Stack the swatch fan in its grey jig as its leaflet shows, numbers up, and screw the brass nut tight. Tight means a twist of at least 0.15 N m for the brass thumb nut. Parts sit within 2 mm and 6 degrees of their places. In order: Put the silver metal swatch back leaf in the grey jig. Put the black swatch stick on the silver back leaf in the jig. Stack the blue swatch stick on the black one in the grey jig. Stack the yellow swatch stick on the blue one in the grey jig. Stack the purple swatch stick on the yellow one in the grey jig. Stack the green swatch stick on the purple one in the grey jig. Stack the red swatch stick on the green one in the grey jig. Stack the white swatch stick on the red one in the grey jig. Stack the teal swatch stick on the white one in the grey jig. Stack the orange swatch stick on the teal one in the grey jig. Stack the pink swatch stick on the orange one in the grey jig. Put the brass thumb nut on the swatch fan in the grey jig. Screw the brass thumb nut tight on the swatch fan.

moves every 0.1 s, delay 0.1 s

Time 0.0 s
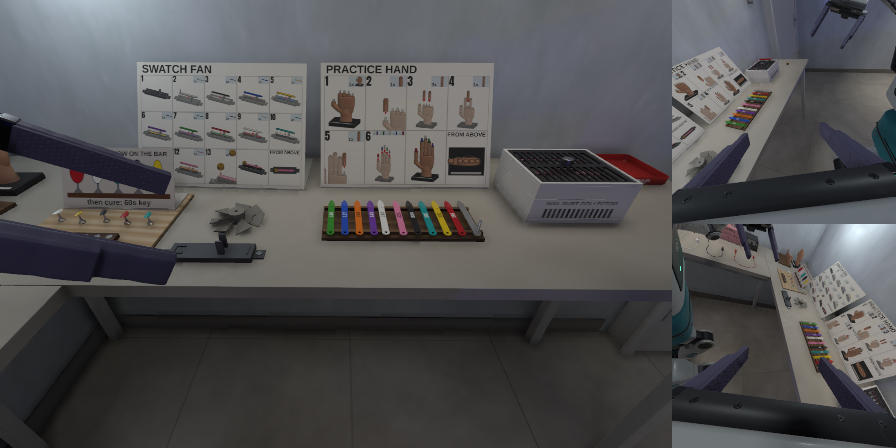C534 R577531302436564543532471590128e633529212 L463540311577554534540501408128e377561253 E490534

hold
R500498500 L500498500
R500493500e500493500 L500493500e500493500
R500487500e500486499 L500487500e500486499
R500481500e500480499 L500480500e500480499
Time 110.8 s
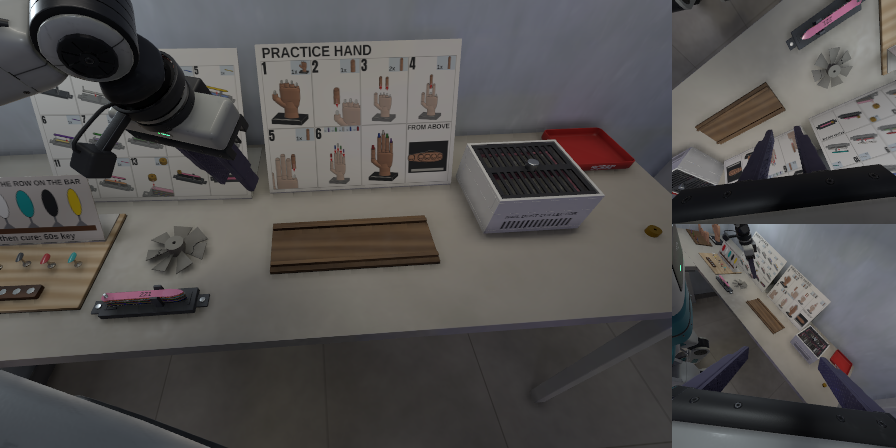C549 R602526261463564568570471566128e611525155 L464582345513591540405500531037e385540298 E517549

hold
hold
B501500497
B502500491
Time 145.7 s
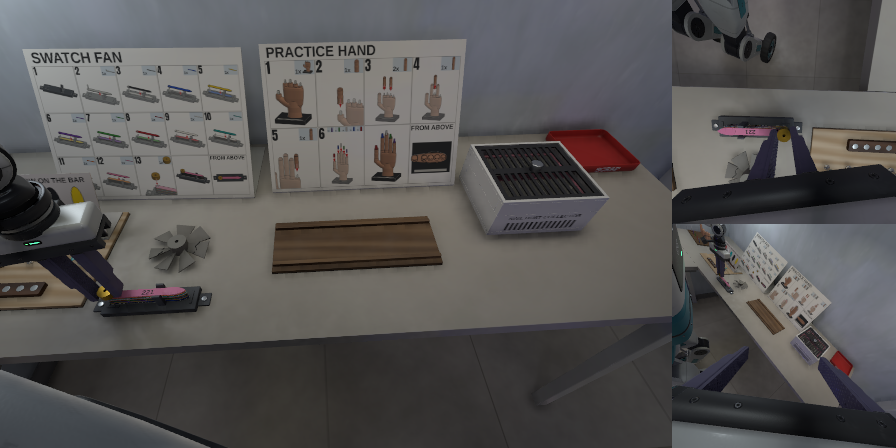C549 R602526261463564568570471566128e611525155 L407620318500600500401501487023e364530259 E517549

L500500500500557501500
L500500500500556500500
L500500500500556500500e500502500
L500500500500556500500
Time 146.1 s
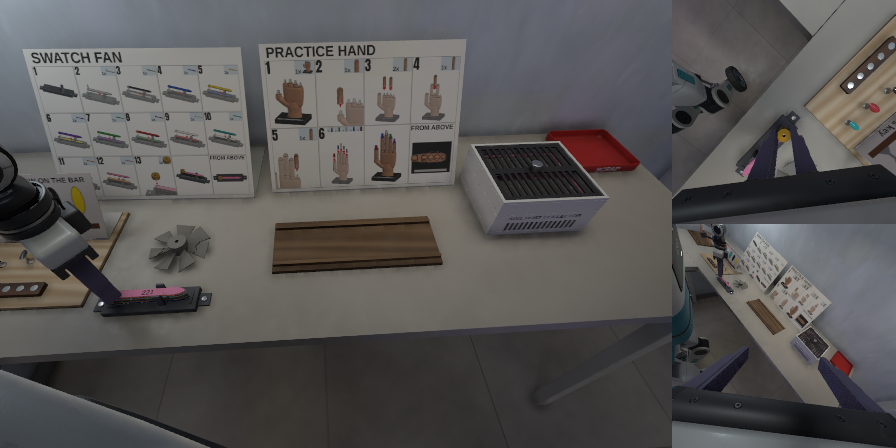C549 R602526261463564568570471566128e611525155 L407620318500600500425500566023e365530260 E517549

L500500500500556500500
L499500500500556500500
L499500500500556500500
L499500500500556500500
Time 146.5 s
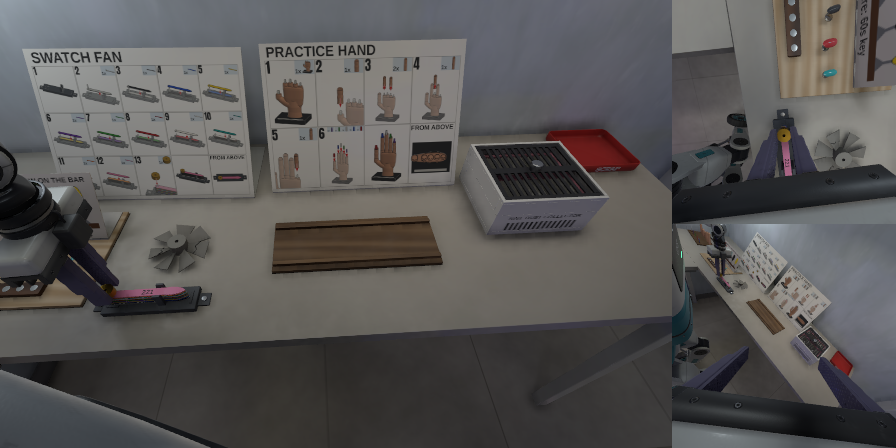C549 R602526261463564568570471566128e611525155 L407619318500600500500500600023e365530260 E517549

L500500500501556501500
L500500500501556501500e499504499
L499500500500556500500
L499500500500556500500
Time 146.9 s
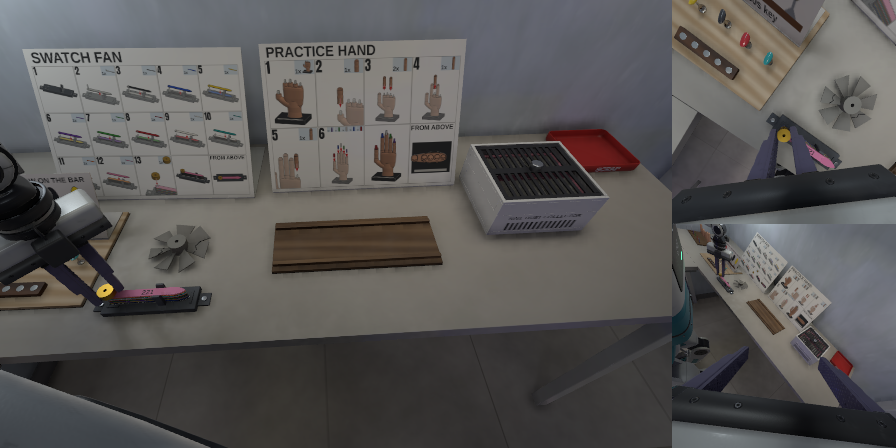C549 R602526261463564568570471566128e611525155 L407620318500600500575500567023e365531259 E517549

L500500500500556500500
L500500500500557500500
L500500500500544500500
L500500500500521500500
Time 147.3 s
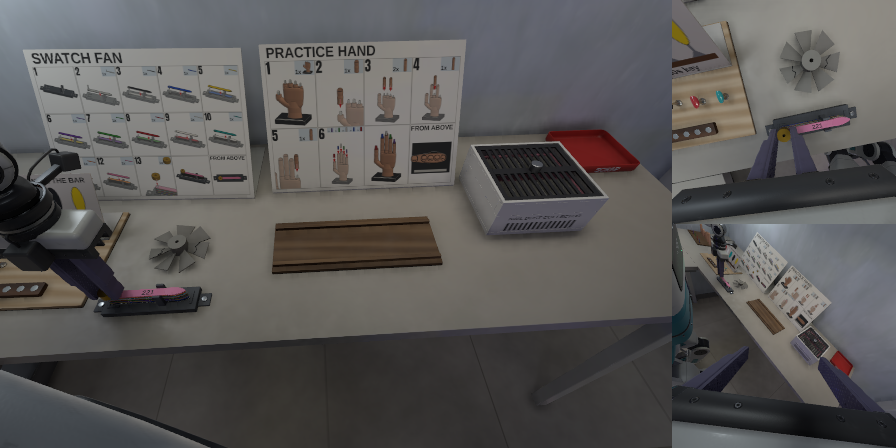C549 R602526261463564568570471566128e611525155 L407620318500600500599500488023e365530260 E517549

hold
hold
L500500500500500500515
L500500500500500500509
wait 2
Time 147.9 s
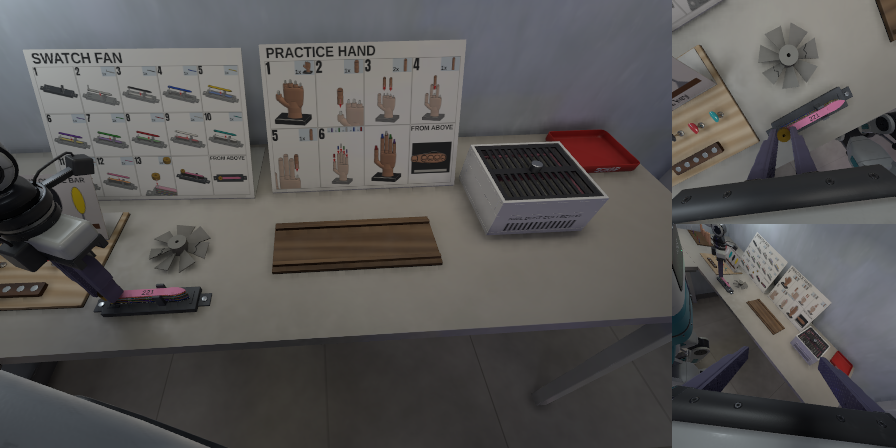C549 R602526261463564568570471566128e611525155 L407620318500600500595500470023e365530260 E517549

hold
hold
L500499500500496500500
L500499500500476500500
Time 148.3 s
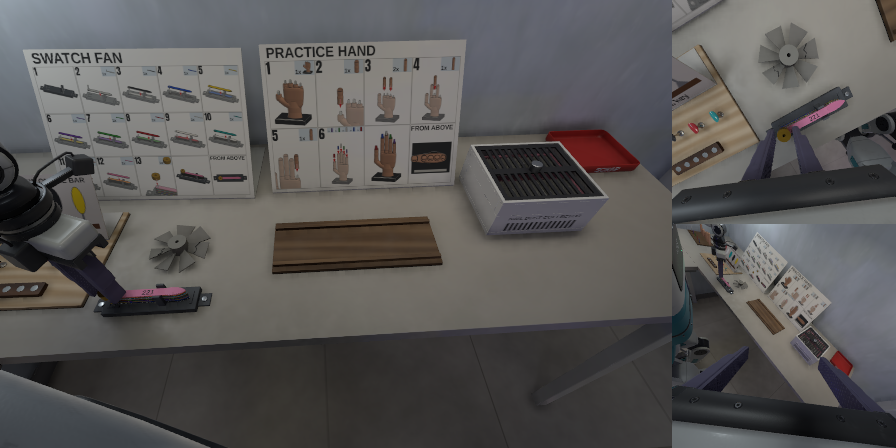C549 R602526261463564568570471566128e611525155 L407620318500600500595500470032e365530260 E517549

L500500500500455500500
L500501500500446500500
L500500500500445500500
L500500500500444500500
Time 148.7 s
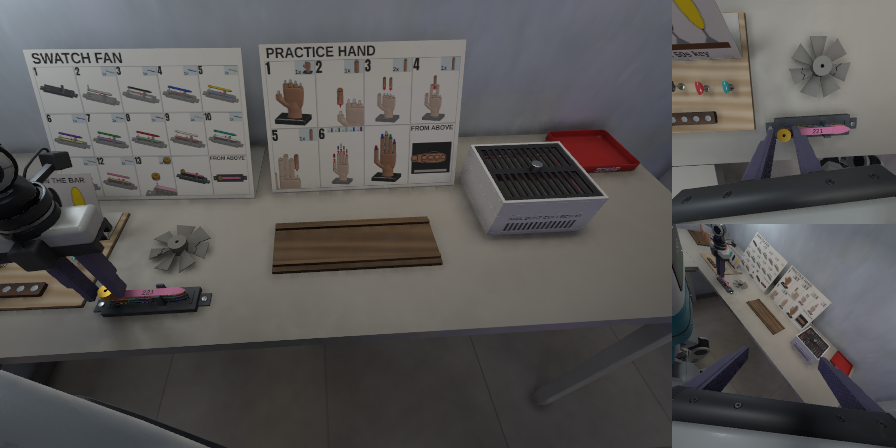C549 R602526261463564568570471566128e611525155 L407620318500600500597500525032e365530260 E517549

L500500500500444500500e500502500
L500500500500444500500
L500500500500444500500
L500500500500444500500
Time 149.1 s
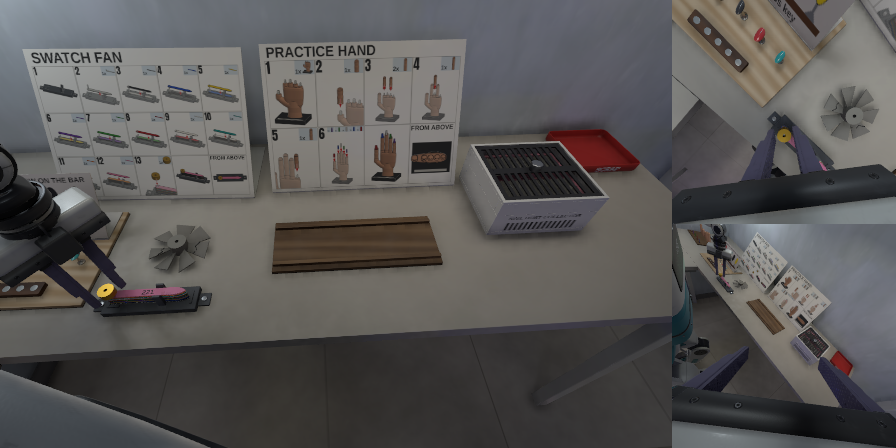C549 R602526261463564568570471566128e611525155 L407620318500600500546500589032e365530260 E517549

L500500500500444500500
L500500500500444500500e499504499
L500500500500444500500
L500500500500444500500
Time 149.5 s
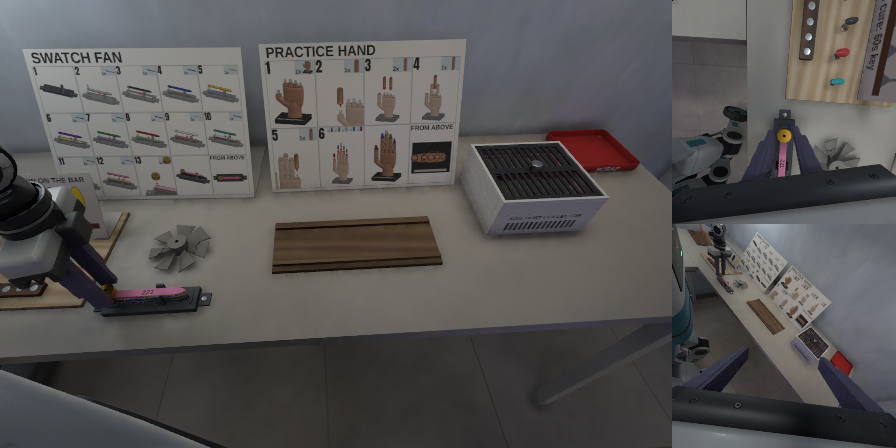C549 R602526261463564568570471566128e611525155 L407620318500600500464500593032e364531259 E517549

L500500499499444500500
L500500500500444500500
L500500500500444500500
L500500500500444499500
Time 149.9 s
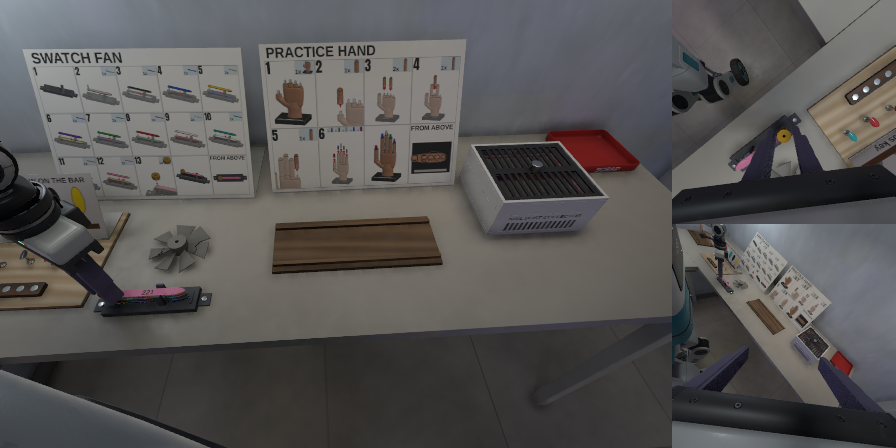C549 R602526261463564568570471566128e611525155 L407620318500600500406500535032e365531260 E517549

L500500500500444500500
L500500500500444500500
L501500500500444500500
L500500500500444500500e499504499
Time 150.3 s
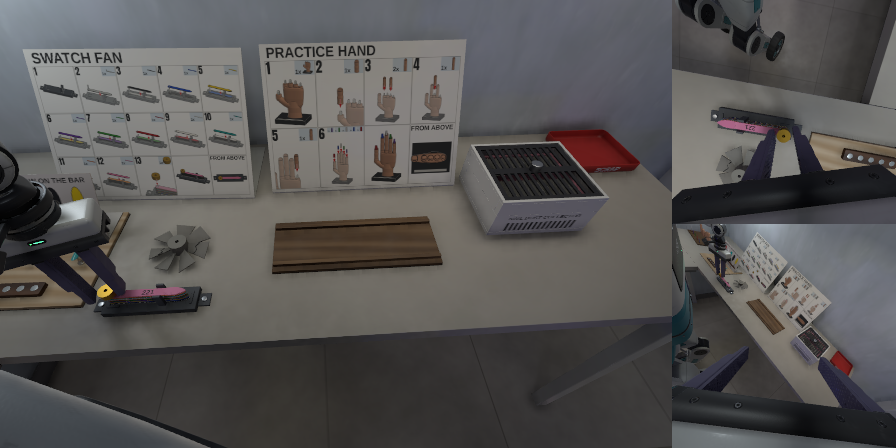C549 R602526261463564568570471566128e611525155 L407620318500600500412500453032e365530260 E517549

L500500500500444500500
L500500501500444500500
L500500500500444500500
L500500500501444500500
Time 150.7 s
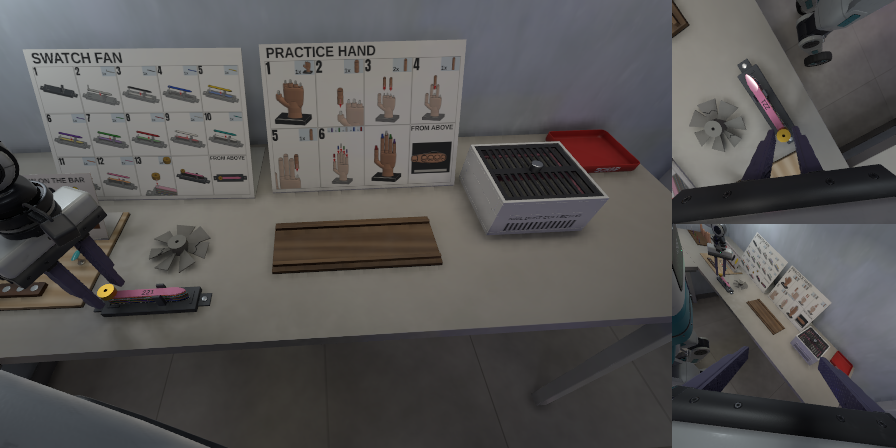C549 R602526261463564568570471566128e611525155 L407620318500600500477500403032e365531260 E517549

L500500500501448500500
L500500500500468500500
L500500500500488499500
hold
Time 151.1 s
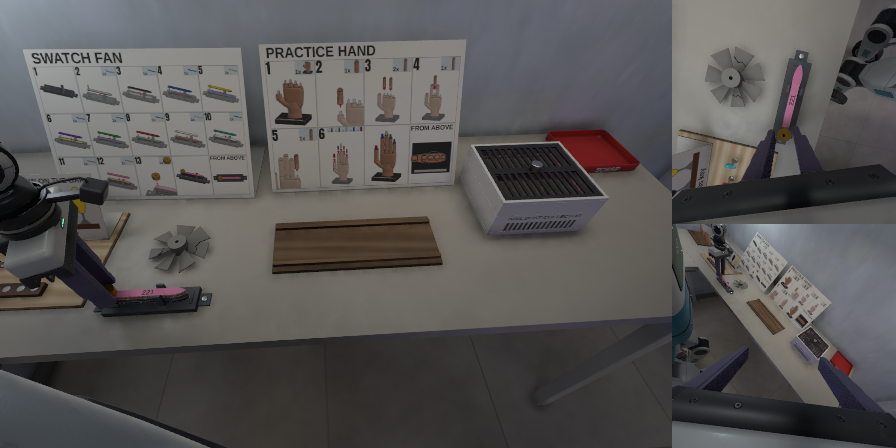C549 R602526261463564568570471566128e611525155 L407620318500600500545500411032e365531260 E517549

hold
L500500500500501500487
hold
hold
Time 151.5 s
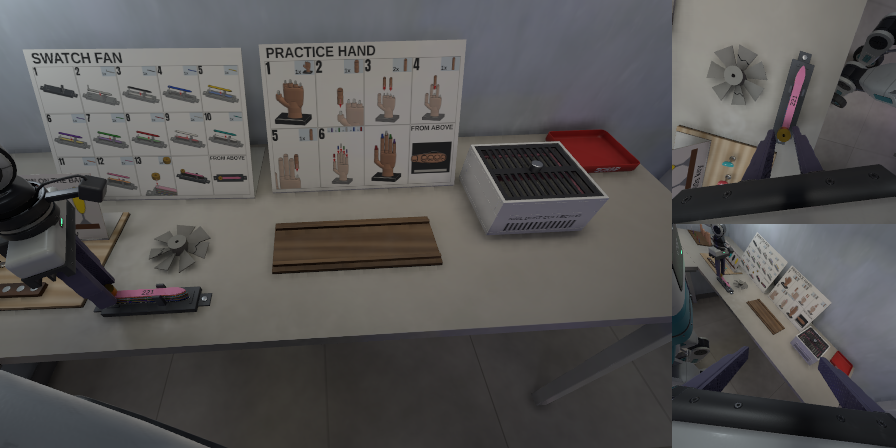C549 R602526261463564568570471566128e611525155 L407620318500600500546500411032e364531259 E517549

hold
hold
hold
L500500500500504501500
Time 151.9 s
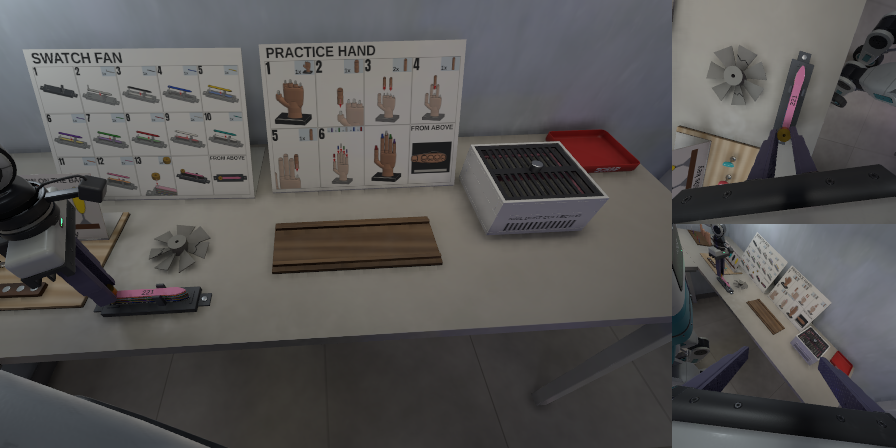C549 R602526261463564568570471566128e611525155 L407620318500600500546500411023e364531259 E517549

L500500500500523501495
L500500500500544500500
L500500500500554500500
L500500500500556500500
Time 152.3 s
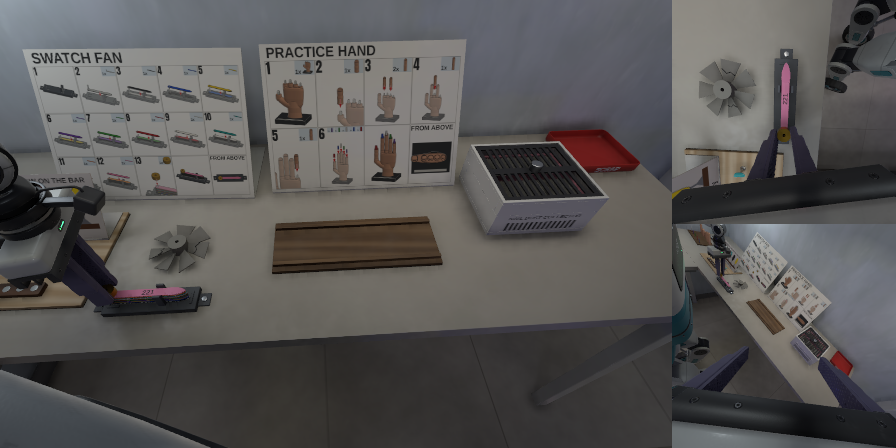C549 R602526261463564568570471566128e611525155 L407620318500600500514500401023e365530259 E517549

L500500499499556500500e500504501
L500500499499556500500
L500500500500556500500
L500500500500556500500
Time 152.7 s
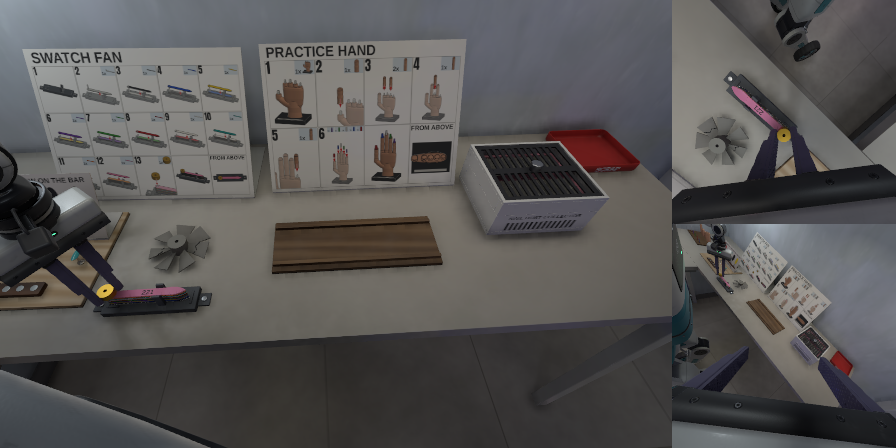C549 R602526261463564568570471566128e611525155 L407620318500600500435500424023e365531259 E517549

L500500500500556500500
L500500500500556500500
L500500500500556500500
L500500499500556501500
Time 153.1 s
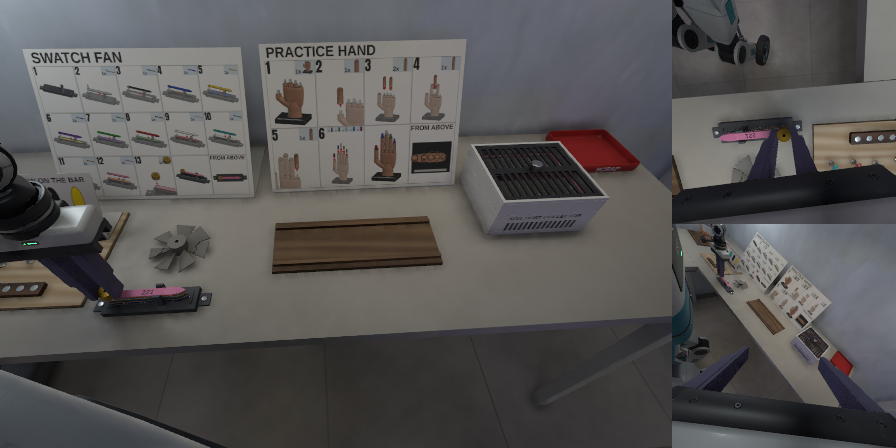C549 R602526261463564568570471566128e611525155 L407620318500600500400500498023e365530259 E517549

L500500499500556501500
L500500500500556500500e499504499
L499500500500556500500
L499500500500556500500
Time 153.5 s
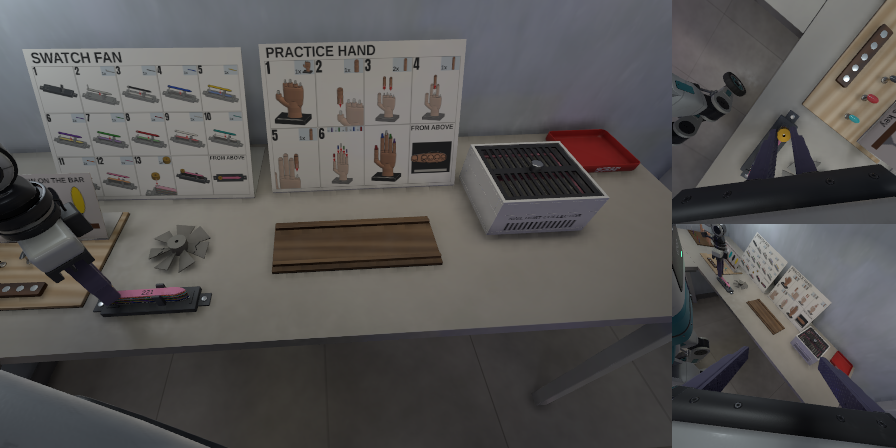C549 R602526261463564568570471566128e611525155 L407620318500600500432500573023e364531259 E517549

L500500500500556501500
L500500500500556501500
L499500500500557500500
L499500500500556500500
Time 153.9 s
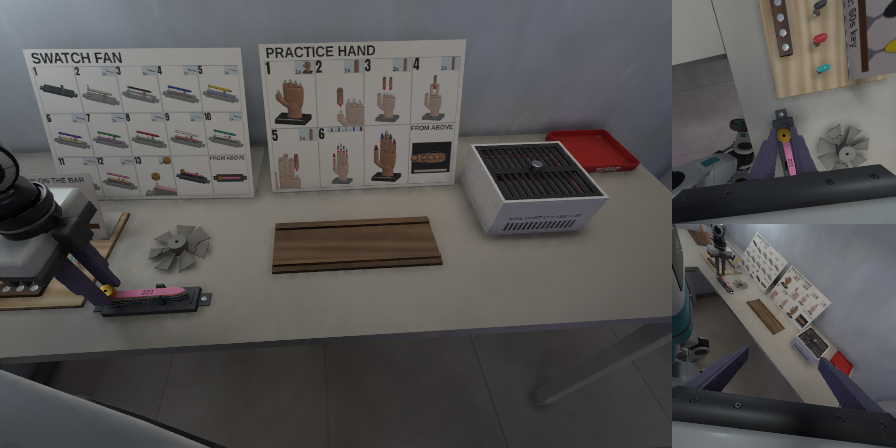C549 R602526261463564568570471566128e611525155 L407620318500600500510500599023e365531260 E517549

L499500500500556500500
L500500500500556500500
L500500500501556500500
L500500500501556500500
